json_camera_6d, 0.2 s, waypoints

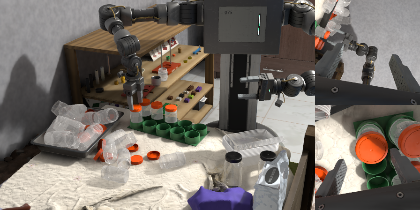R -102 -6 1838, 7 89 44, 48 -42 77, 72. L 345 -67 1597, -100 6 -1, -4 -74 -67, 76. Base. Camera 923, -5 -90 -44
{"right": {"position": [-0.102, -0.006, 1.838], "rotation": [-0.877, -0.160, 0.452, 0.475, -0.419, 0.774], "gripper": 0.072}, "left": {"position": [0.345, -0.067, 1.597], "rotation": [0.045, 0.665, -0.745, -0.039, -0.744, -0.666], "gripper": 0.076}, "base": [0.000, 0.000, 0.000]}

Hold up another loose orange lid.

{"right": {"position": [-0.090, 0.000, 1.795], "rotation": [-0.873, -0.162, 0.459, 0.482, -0.417, 0.770], "gripper": 0.072}, "left": {"position": [0.345, -0.067, 1.597], "rotation": [0.045, 0.665, -0.745, -0.040, -0.744, -0.667], "gripper": 0.076}, "base": [0.000, 0.000, 0.000]}
